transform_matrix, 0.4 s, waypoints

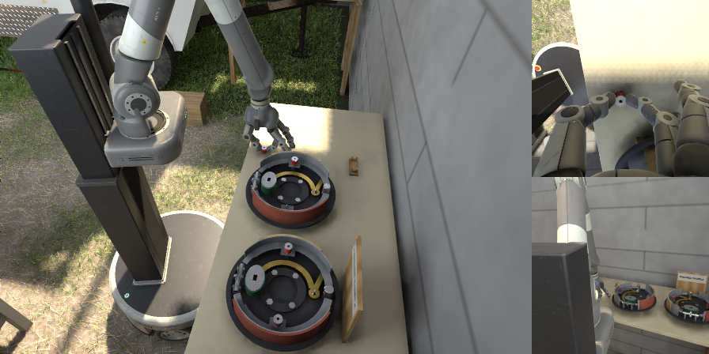R 423 66 30, 6 -2 -100, 95 -30 6, 14, tips 0 -19 175, 30 96 175, 0 18 178, -30 105 172. Base. Camera 367 -839 827, 5 69 -73, 100 -7 0
matrix: 0.304 0.951 0.057 0.423 0.953 -0.303 -0.017 0.066 0.001 0.059 -0.998 0.030; gripper: 0.014; thumb: 0.000 -0.019 0.175; index: 0.030 0.096 0.175; middle: 0.000 0.018 0.178; ring: -0.030 0.105 0.172
base: 0.000 0.000 0.000

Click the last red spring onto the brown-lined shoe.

matrix: 0.304 0.951 0.057 0.423 0.953 -0.303 -0.017 0.066 0.001 0.060 -0.998 0.043; gripper: 0.000; thumb: 0.000 -0.008 0.171; index: 0.030 0.094 0.176; middle: 0.000 -0.002 0.169; ring: -0.030 0.102 0.173
